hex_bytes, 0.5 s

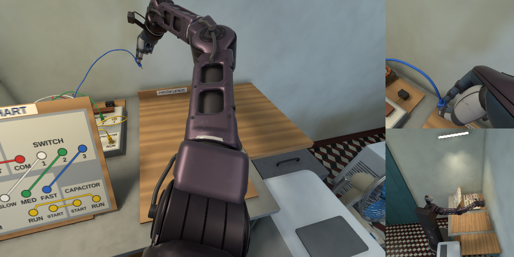R -200 247 653, -38 91 -17, -36 2 93, 1, tips 13 30 104, 15 49 106, 6 38 53, -8 35 48, -18 34 43. Base. Head -80 42. Camera 484, 0 67 74, 100 0 0

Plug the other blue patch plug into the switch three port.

BAD762982819BFA7D6FFF8127FD7F68008008008008008008008008007FC80C7FB800800800800800
